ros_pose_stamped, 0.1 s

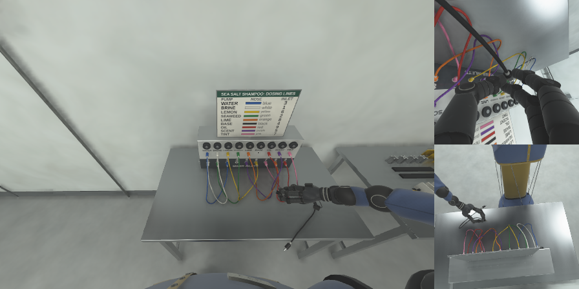R 524 -360 1029, 41 67 -62, -68 68 28, 0, tips 0 -11 175, 15 18 178, -15 -2 174. Base. Camera 136 -12 1745, 73 -1 -68, -1 -100 -1
pose: {position: {x: 0.5238, y: -0.3602, z: 1.0291}, orientation: {x: -0.291, y: 0.851, z: 0.278, w: 0.338}}
gripper: {position: 0.0000}
thumb: {thumb_x: 0.0000, thumb_y: -0.0112, thumb_z: 0.1747}
index: {index_x: 0.0152, index_y: 0.0185, index_z: 0.1785}
middle: {middle_x: -0.0152, middle_y: -0.0024, middle_z: 0.1743}
base: {forward: 0.0000, left: 0.0000, turn_left: 0.000}

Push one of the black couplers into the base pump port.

pose: {position: {x: 0.5402, y: -0.3463, z: 1.0388}, orientation: {x: -0.221, y: 0.870, z: 0.248, w: 0.364}}
thumb: {thumb_x: 0.0000, thumb_y: 0.0103, thumb_z: 0.1630}
index: {index_x: 0.0152, index_y: -0.0055, index_z: 0.1685}
middle: {middle_x: -0.0152, middle_y: -0.0138, middle_z: 0.1678}
base: {forward: 0.0000, left: -0.0001, turn_left: 0.000}
